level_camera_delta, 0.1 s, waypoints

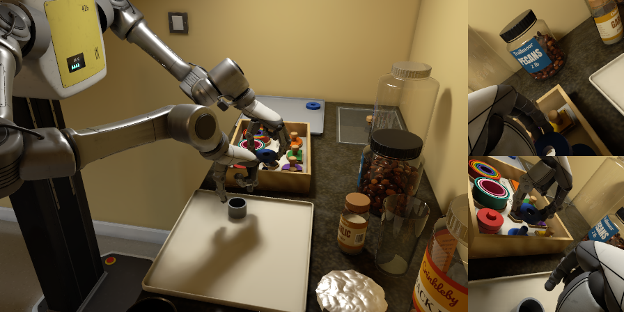R 0 502 748, 0 100 0, 84 0 54, 38, tips 12 13 134, 16 88 136, 7 47 80, -11 43 71. L 82 491 917, 0 100 1, -98 0 17, 51, tips 13 -15 134, 25 -82 135, 7 -84 135, -11 -46 62. Base. Camera 573, -1 48 88, 100 1 0

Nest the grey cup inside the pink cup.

R500499500500502500501t500500500i500500500m500500500r500500500 L493518484500497500485t500493499i500504499m500504499r499500500 B500500500
